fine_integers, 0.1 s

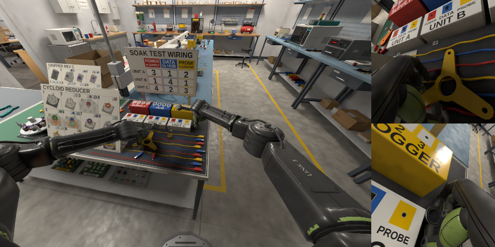R 694 -69 876, -1 0 -100, 97 -24 -1, 18, tips 17 22 107, 18 65 107, 6 44 68, -10 40 60, -21 40 54. L 533 235 884, 0 0 -100, -94 -34 0, 26, tips 16 -18 106, 17 -76 108, 6 -44 75, -10 -40 66, -22 -39 60. Base. Head 0 41. Camera 108 2 1400, 75 0 -66, 0 -100 0
69392,-6947,87551,-24649,-19388,105,1754,1679,2200,10664,1792,6548,10718,619,4361,6762,-960,3988,5993,-2122,3977,5450,53295,23537,88409,-25697,18018,-19,2640,1621,-1836,10620,1653,-7586,10781,632,-4365,7459,-984,-4000,6643,-2165,-3923,5996,0,0,0,10,7212

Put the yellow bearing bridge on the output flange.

69373,-6957,87452,-24646,-19379,126,1344,1640,2340,10565,1774,6157,10619,619,4359,6508,-961,4088,5840,-2102,4030,5343,53374,23521,87792,-25690,17998,-61,2646,1613,-1820,10617,1664,-7597,10766,633,-4366,7470,-984,-4001,6650,-2150,-3924,6005,6,5,1,28,7201
